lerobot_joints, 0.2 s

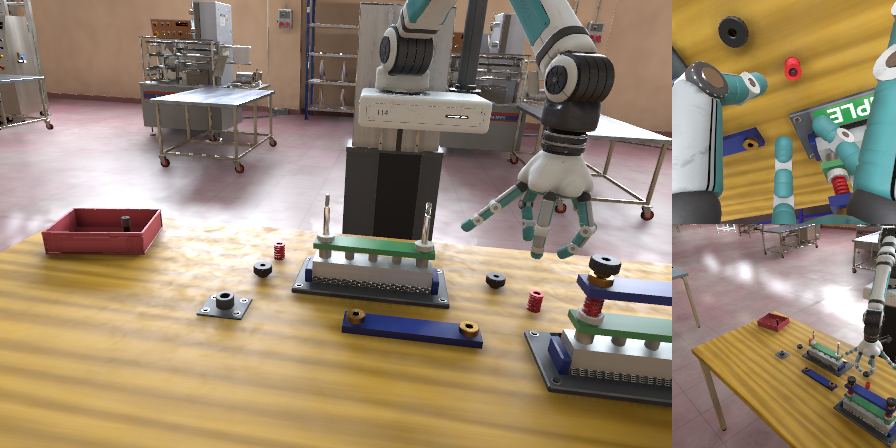R joints -20 46 86 0 49 8, 634 209 124, 0 0 -100, 98 20 0, 56, tips 0 -36 147, 110 -35 132, 21 29 147, -21 29 146, -113 -37 129. Torso joints 732. Camera 1343 -81 411, -93 -6 -37, -8 100 4
{"j1.pos": -19.9, "j2.pos": 46.0, "j3.pos": 85.6, "j4.pos": -0.1, "j5.pos": 48.6, "j6.pos": 8.3, "grip.pos": 35, "thumb_x.pos": 0.0, "thumb_y.pos": -35.9, "thumb_z.pos": 146.7, "index_x.pos": 110.1, "index_y.pos": -35.5, "index_z.pos": 131.8, "middle_x.pos": 21.2, "middle_y.pos": 28.8, "middle_z.pos": 146.5, "ring_x.pos": -21.5, "ring_y.pos": 28.9, "ring_z.pos": 146.5, "little_x.pos": -112.6, "little_y.pos": -36.6, "little_z.pos": 129.4, "t1.pos": 732.0}

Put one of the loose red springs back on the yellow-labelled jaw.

{"j1.pos": -20.8, "j2.pos": 50.7, "j3.pos": 83.9, "j4.pos": -0.3, "j5.pos": 45.4, "j6.pos": 7.7, "grip.pos": 35, "thumb_x.pos": 0.0, "thumb_y.pos": -36.6, "thumb_z.pos": 146.0, "index_x.pos": 113.6, "index_y.pos": -36.5, "index_z.pos": 128.3, "middle_x.pos": 21.9, "middle_y.pos": 29.4, "middle_z.pos": 145.8, "ring_x.pos": -21.4, "ring_y.pos": 29.1, "ring_z.pos": 146.6, "little_x.pos": -112.1, "little_y.pos": -36.7, "little_z.pos": 129.8, "t1.pos": 732.1}
